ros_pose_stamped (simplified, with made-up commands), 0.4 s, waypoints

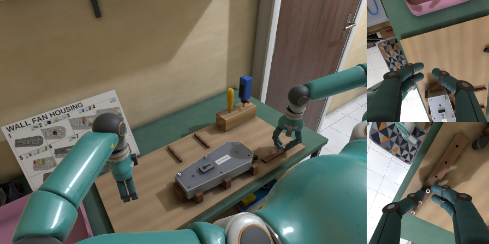R 362 -290 47, 3 2 -100, 82 57 3, 13, tips 0 -15 145, 12 15 147, -12 15 147. L 415 337 174, 0 0 -100, 95 -30 0, 16, tips 0 17 146, 12 -16 147, -12 -15 146. Base. Camera -51 397 736, 70 -38 -60, -53 -85 -7
right_pose: {position: {x: 0.3623, y: -0.2905, z: 0.0469}, orientation: {x: 0.461, y: 0.887, z: 0.016, w: 0.006}}
right_gripper: {position: 0.0130}
right_thumb: {thumb_x: 0.0000, thumb_y: -0.0154, thumb_z: 0.1450}
right_index: {index_x: 0.0115, index_y: 0.0149, index_z: 0.1466}
right_middle: {middle_x: -0.0115, middle_y: 0.0145, middle_z: 0.1469}
left_pose: {position: {x: 0.4151, y: 0.3369, z: 0.1743}, orientation: {x: 0.806, y: 0.592, z: 0.000, w: 0.000}}
left_gripper: {position: 0.0158}
left_thumb: {thumb_x: 0.0000, thumb_y: 0.0171, thumb_z: 0.1455}
left_index: {index_x: 0.0115, index_y: -0.0161, index_z: 0.1470}
left_middle: {middle_x: -0.0115, middle_y: -0.0153, middle_z: 0.1461}
base: {forward: 0.0000, left: 0.0000, turn_left: 0.000}

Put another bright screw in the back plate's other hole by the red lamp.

right_pose: {position: {x: 0.3626, y: -0.2903, z: 0.0458}, orientation: {x: 0.461, y: 0.887, z: 0.017, w: 0.006}}
right_gripper: {position: 0.0009}
right_thumb: {thumb_x: 0.0000, thumb_y: -0.0096, thumb_z: 0.1455}
right_index: {index_x: 0.0115, index_y: 0.0076, index_z: 0.1467}
right_middle: {middle_x: -0.0115, middle_y: 0.0056, middle_z: 0.1471}
left_pose: {position: {x: 0.4153, y: 0.3368, z: 0.1743}, orientation: {x: 0.803, y: 0.595, z: 0.002, w: 0.000}}
left_gripper: {position: 0.0166}
left_thumb: {thumb_x: 0.0000, thumb_y: 0.0174, thumb_z: 0.1458}
left_middle: {middle_x: -0.0115, middle_y: -0.0153, middle_z: 0.1464}
base: {forward: -0.0005, left: -0.0005, turn_left: 0.000}
